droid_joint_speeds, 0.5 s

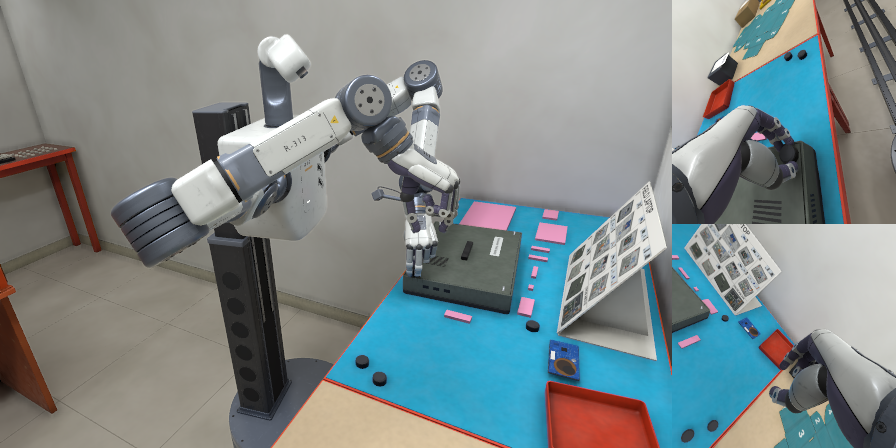R joints 148 77 -117 116 97 -79 29, 461 -340 336, 0 0 -100, 98 18 0, 15, tips 15 25 125, 15 68 125, 6 43 74, -10 41 66, -22 39 60. L joints 119 17 -135 122 62 -13 47, 395 -31 69, 0 -1 -100, -23 97 -1, 21, tips 15 -27 124, 24 -62 126, 6 -62 125, -10 -43 56, -22 -42 51. Torso joints 631. Base. Camera 520 -978 628, -30 86 -41, 95 30 -5

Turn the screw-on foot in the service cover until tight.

[0.00, 0.00, 0.00, -0.01, 0.01, 0.00, -0.01, 0.84, 0.000, 0.000, 0.000, 0.000, 0.000, 0.000, 0.000, 0.000, 0.000, 0.000, 0.000, 0.000, 0.000, 0.000, 0.000, -0.34, 0.19, 0.42, 0.17, -0.46, -0.86, 0.83, 0.59, -0.001, 0.020, 0.002, 0.002, -0.031, 0.002, 0.000, -0.029, 0.001, 0.001, 0.004, 0.013, 0.001, 0.004, 0.008, -0.003, 0.000, 0.000, 0.000]
